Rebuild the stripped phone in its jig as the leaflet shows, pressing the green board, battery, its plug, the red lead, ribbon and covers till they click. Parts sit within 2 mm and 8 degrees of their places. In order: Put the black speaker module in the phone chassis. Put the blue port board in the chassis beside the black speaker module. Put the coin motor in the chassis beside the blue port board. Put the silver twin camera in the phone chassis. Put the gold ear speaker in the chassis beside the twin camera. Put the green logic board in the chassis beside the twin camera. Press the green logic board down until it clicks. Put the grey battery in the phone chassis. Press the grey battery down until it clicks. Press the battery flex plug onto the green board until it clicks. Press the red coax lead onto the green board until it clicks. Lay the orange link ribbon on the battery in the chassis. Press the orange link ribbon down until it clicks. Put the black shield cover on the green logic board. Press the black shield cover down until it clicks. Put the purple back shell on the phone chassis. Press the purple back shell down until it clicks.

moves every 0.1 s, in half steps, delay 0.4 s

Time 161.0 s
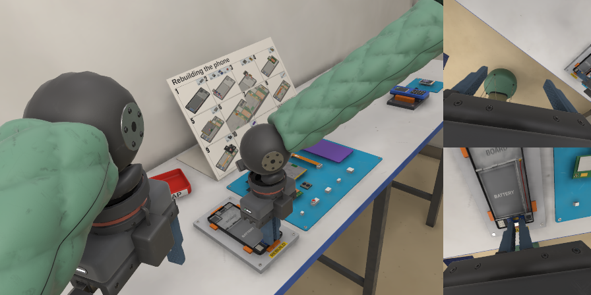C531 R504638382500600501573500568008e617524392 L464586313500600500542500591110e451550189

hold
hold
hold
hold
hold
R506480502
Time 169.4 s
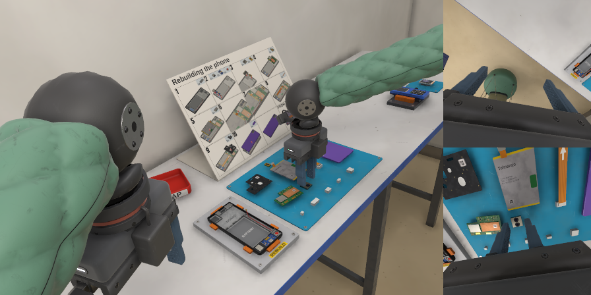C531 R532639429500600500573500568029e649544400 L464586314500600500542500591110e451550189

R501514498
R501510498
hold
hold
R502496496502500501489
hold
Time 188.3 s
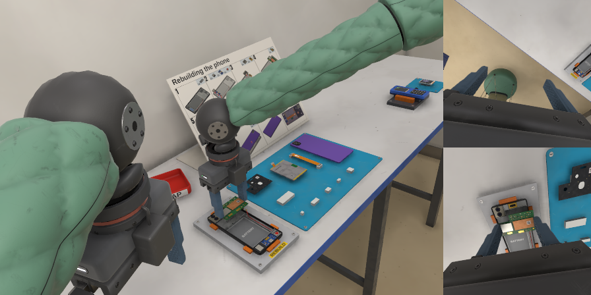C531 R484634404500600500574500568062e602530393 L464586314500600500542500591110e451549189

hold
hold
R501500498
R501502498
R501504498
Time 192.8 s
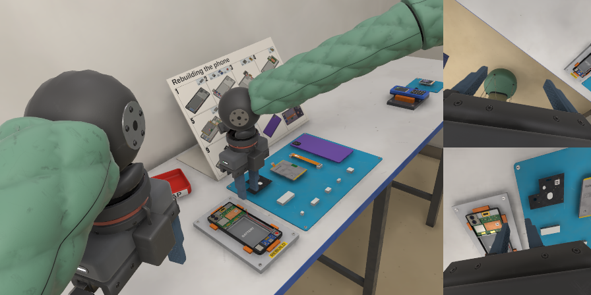C531 R497634418499600500573500568030e614533396 L464586313500600500542500591110e451549189

R560496558
R547504544
R535512530
R518514514
R508512506
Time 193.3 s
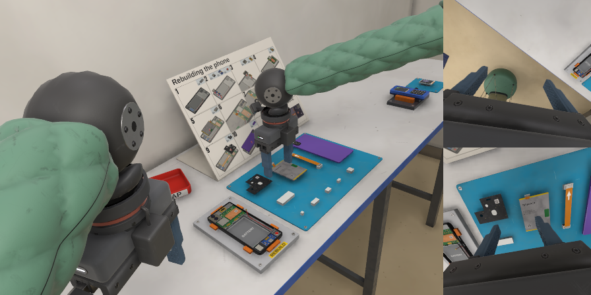C531 R517634439500600500573500568068e633541401 L464586313500600500542500591110e451550188

R503506499
R502500496
hold
hold
R501504498
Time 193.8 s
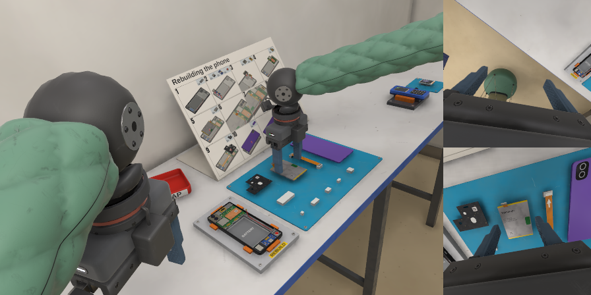C531 R523638445500600500573500568068e638546402 L464586314500600500542500591110e451550189

R501510498
R501514498
R503510497
R503504497
hold
hold
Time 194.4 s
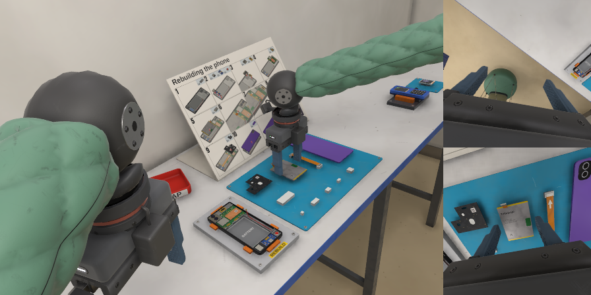C531 R523639445500600500574500568068e638546402 L464586314500600500542500591110e451550189

R502496496500500500487
hold
R501496498
hold
hold
hold
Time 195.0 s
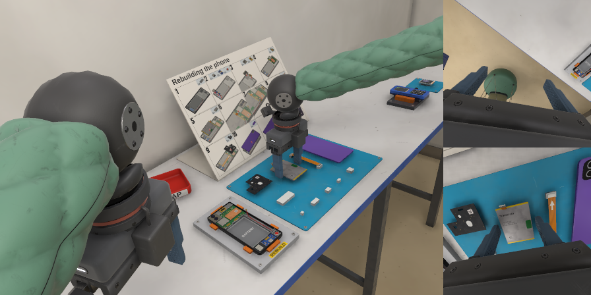C531 R523641445500600500574500568068e638547403 L464586313500600500542500591110e451550189

R502494496500500500497
hold
hold
hold
R503496499
hold
R504496500
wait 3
R502480496
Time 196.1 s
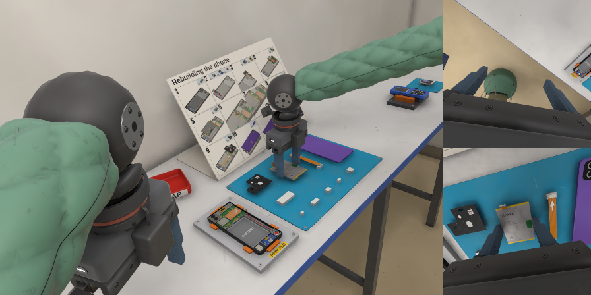C531 R523641445500600500573500568057e637547403 L464586314500600500542500591110e451550189

R501462494
R493446482
R481446462e473472491
R461460429e457464488
R446482401
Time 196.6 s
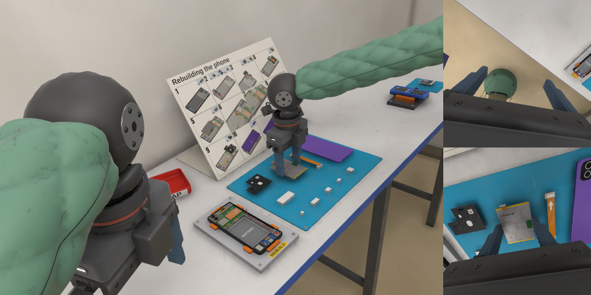C531 R523639446500600500573500568057e638547402 L464586314500600500542500591110e451550189

R436496384
R436498384
R438496385
R441494388
R445496399
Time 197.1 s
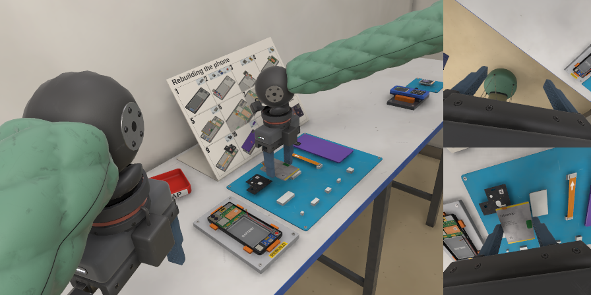C531 R514631430500600500573500568057e634539400 L464586313500600500542500591110e451550188

R451496410
R460500426
R468504441
R481512462
R489520476
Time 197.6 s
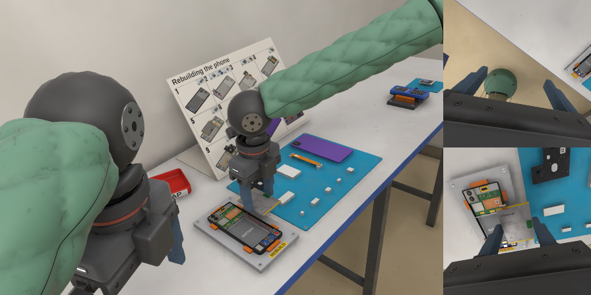C531 R499631403501600500574499568057e619530395 L464586313500600500542500591110e451549189

R497522488
R500516494
R502506496
hold
hold
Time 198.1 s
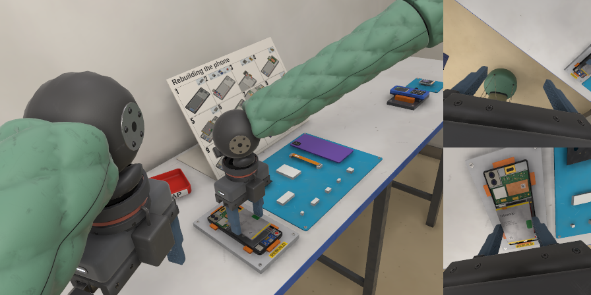C531 R493636392500600500573500568057e609527393 L464586314500600500542500591110e451549189

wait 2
R501498498
R501502498
R501504498
R501502498
R501500498
hold
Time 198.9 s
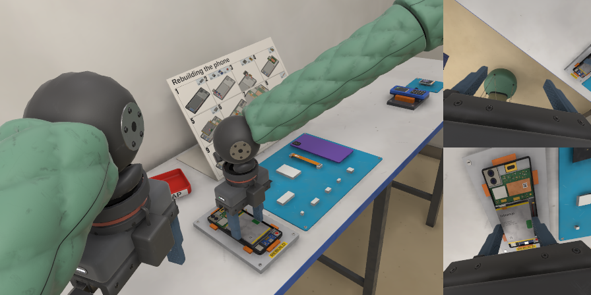C531 R492638391500600500573500568057e608528393 L464586313500600500542500591110e451549189

hold
hold
hold
hold
hold
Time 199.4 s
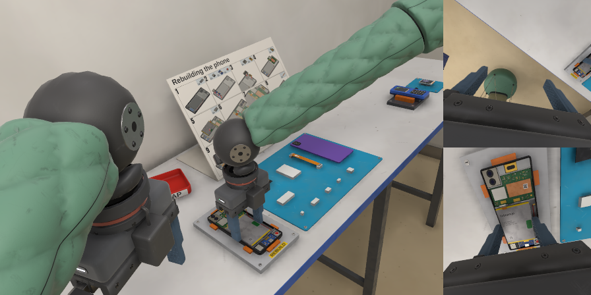C531 R492639391500600500573500568057e608528393 L464586314500600500542500591110e451549189

hold
R500496496500500500504
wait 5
R503492499
R503490499
R501490498
hold
R502496496502500501460
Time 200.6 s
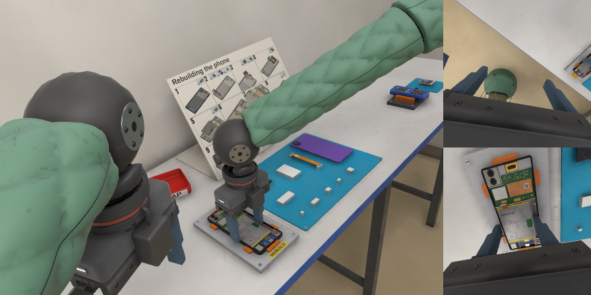C531 R492639391500600500573500568061e607528393 L464586314500600500542500591110e451549189

R502496496502500501460
R502496496500500500460
hold
R503496499500500500468
hold
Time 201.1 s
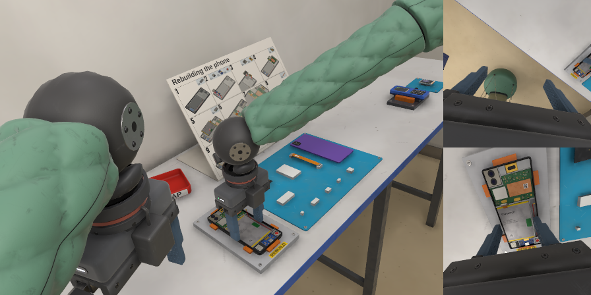C531 R492638391500600500573500568061e608528393 L464586314500600500542500591110e451549189

R501496498
hold
hold
R502502496
R502508496
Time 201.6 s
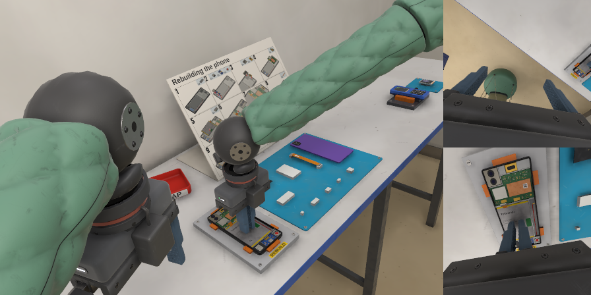C531 R492638391500600500573500568007e608528393 L464586314500600500542500591110e451549189

R503512499
R501512498
R503516499
R503522499
hold
R503522499
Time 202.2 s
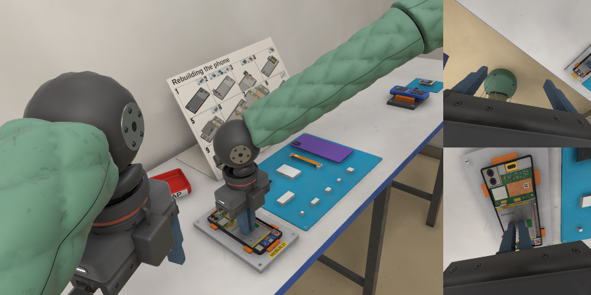C531 R492639391500600500573500568007e607529393 L464586313500600500542500591110e451549189

hold
hold
R503506499
R500492500
R490476509
